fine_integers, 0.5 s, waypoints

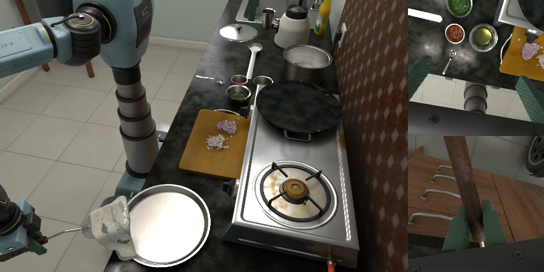R 56 -684 49, 17 9 -98, -49 87 0, 17. L 457 104 358, 0 0 -100, 0 -100 0, 110. Camera 529 -942 774, -16 70 -70, 97 23 0
5574,-68408,4854,-7479,28608,678,1700,45710,10388,35822,-31411,-15,6,11000

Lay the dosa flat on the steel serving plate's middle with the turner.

19886,-61053,14901,-10483,33108,-1904,19,45700,10415,35849,-31418,-12,4,11000
